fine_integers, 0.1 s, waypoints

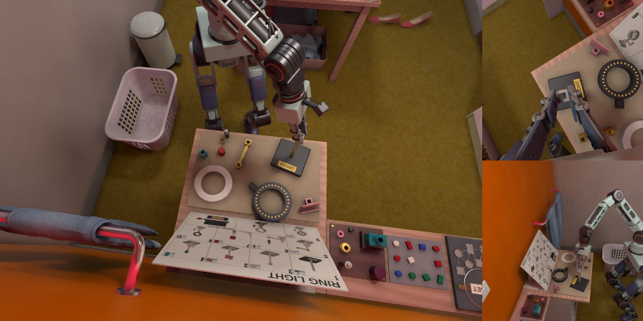R 538 136 980, 20 27 -94, 82 -58 0, 21. Base. Camera 831 -93 1648, -35 5 -94, 20 98 -2
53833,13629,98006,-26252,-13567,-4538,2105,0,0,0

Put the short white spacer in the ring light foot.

53939,13490,97006,-26245,-13583,-4537,1440,65,1,0
